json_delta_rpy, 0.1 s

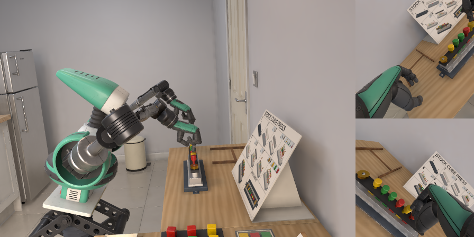R 482 -31 134, 14 0 -99, 98 15 14, 0, tips 21 44 80, 17 48 125, 6 44 74, -10 40 66, -22 38 59. L 448 291 153, 0 0 -100, -97 26 0, 36, tips 15 -21 124, 23 -72 125, 6 -72 125, -10 -40 66, -21 -39 60. Base. Camera 468 -1352 544, -3 98 -21, 100 1 -7

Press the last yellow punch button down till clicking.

{"right": {"position": {"x": 0.1, "y": 0.0, "z": -5.5}}}
